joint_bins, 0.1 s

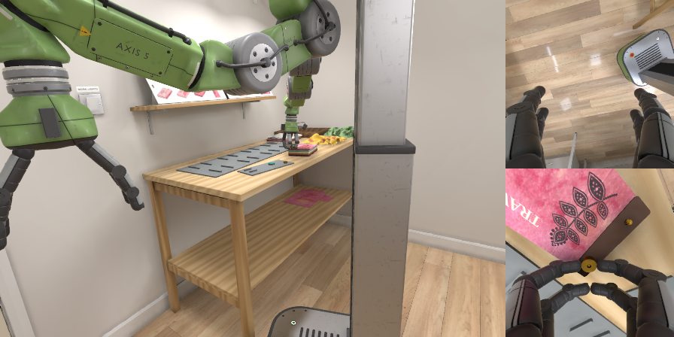R joints 74 23 25 37 39 -106 -162, 243 -681 38, 9 6 -99, -51 86 0, 19, tips 19 -18 130, 18 17 130, -18 8 131, -18 -8 130. L joints 56 -29 85 54 125 142 124, 291 509 194, 0 0 -100, -56 -83 0, 126, tips 18 74 147, 18 -74 147, -18 -74 147, -18 74 147. Torso joints 802. Base. Camera -43 743 324, 32 -91 -25, -95 -31 -7

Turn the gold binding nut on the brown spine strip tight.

128 125 132 128 127 131 154 30 128 132 128 128 125 127 128 128 126 128 128 126 128 128 128 128 128 128 128 255 128 128 128 128 128 128 128 128 128 128 128 128 128 128 128 128
